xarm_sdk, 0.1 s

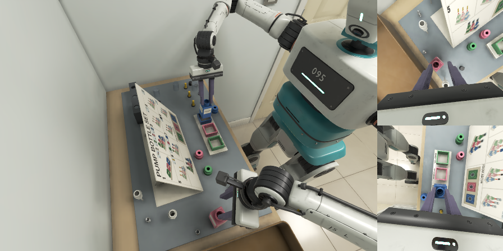R 406 -218 159, 1 26 -97, 100 -5 0, 29. L 510 217 146, 20 -12 -97, -47 -88 1, 50. Base. Camera 645 308 754, -16 -57 -81, -96 30 -1
right.set_servo_cartesian([405.9, -218.3, 159.3, 180.0, -15.0, 86.9])
right.set_gripper_position(193)
left.set_servo_cartesian([509.7, 216.7, 145.9, 179.4, -13.7, -28.0])
left.set_gripper_position(331)
base.move(0.0, 0.0, 0.0)

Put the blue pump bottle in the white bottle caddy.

right.set_servo_cartesian([405.8, -218.3, 158.3, 180.0, -15.0, 85.9])
right.set_gripper_position(151)
left.set_servo_cartesian([518.0, 228.3, 136.9, 179.7, -14.8, -30.1])
